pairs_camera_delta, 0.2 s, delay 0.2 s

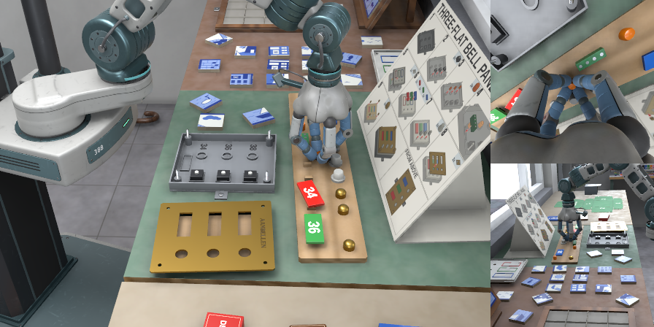R 148 -24 1197, 3 80 59, 98 -14 14, 11, tips 0 -15 157, 15 0 157, 0 15 157, -14 0 157. Base. Camera 725, -3 -80 -59

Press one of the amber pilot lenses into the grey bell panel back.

position x=-14 y=-17 z=-10 grip=-11 thumb thumb_x=+0 thumb_y=+10 thumb_z=-6 index index_x=-18 index_y=+0 index_z=-10 middle middle_x=+0 middle_y=-17 middle_z=-10 ring ring_x=+17 ring_y=+0 ring_z=-10 | base forward=+0 left=+0 turn_left=+0.0
